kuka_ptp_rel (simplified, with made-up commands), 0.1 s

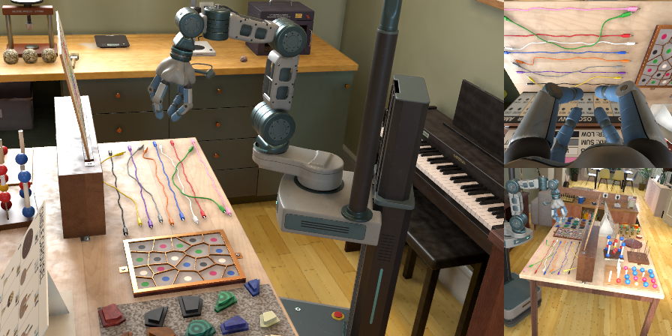R joints 10 -39 -12 100 3 79 -46, 513 127 271, 21 11 -97, 29 94 16, 35, tips 0 -25 158, 30 0 158, 0 29 158, -30 0 158. Torso joints 554. Base. Camera 37 1670 925, 12 -88 -45, -98 -17 7

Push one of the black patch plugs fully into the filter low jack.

PTP_REL {A1 0.39, A2 -0.76, A3 -3.22, A4 4.95, A5 -0.24, A6 -5.58, A7 0.65}
GRIP(26.5)
SET_thumb({thumb_x 0.0, thumb_y 2.6, thumb_z 0.1})
